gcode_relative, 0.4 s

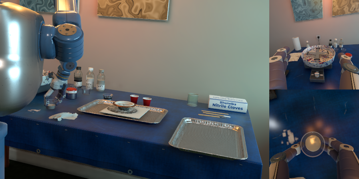R 578 -110 33, 24 33 -91, 80 -60 0, 45, tips 0 -35 145, 12 28 147, -12 25 147. L 625 230 288, 95 -30 -7, -31 -94 -16, 126, tips 0 75 145, 12 -74 147, -12 -74 147. Camera -878 -318 414, 97 -14 -20, -12 -99 8

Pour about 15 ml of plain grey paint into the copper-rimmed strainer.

T1 G91 G1 X-1.1 Y-9.0 Z37.3 A0.1 B-0.5 C-3.4 S30.1
